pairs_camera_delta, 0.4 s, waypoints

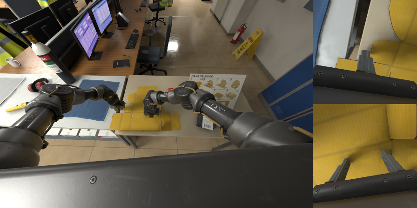R -37 90 883, 0 36 93, 100 0 0, 80. L -300 40 903, 0 35 94, 100 0 0, 0. Base. Head -4 57. Camera 812, 0 -54 -84

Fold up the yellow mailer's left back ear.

R: position x=+0 y=+6 z=+9 rotation rx=+0.2 ry=-0.1 rz=+0.0 | L: position x=+3 y=+9 z=+15 rotation rx=+0.0 ry=+0.0 rz=-0.2 | base forward=+0 left=+0 turn_left=+0.0
